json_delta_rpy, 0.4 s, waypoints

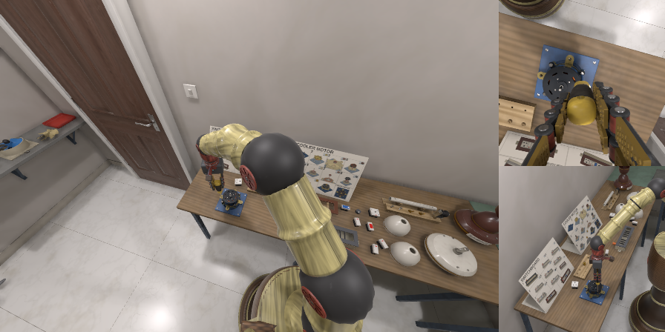R 518 395 239, -1 -1 -100, -8 100 -1, 31. Base. Camera 55 203 957, 64 4 -77, 7 -100 0

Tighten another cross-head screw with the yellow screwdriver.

{"arm": {"position": {"x": 2.4, "y": -1.9, "z": 33.5}, "rotation": {"roll": 0.1, "pitch": -0.4, "yaw": 14.1}, "grip": 0.16}, "base": {"forward": 0.1, "left": -0.1, "turn_left": 0.0}}
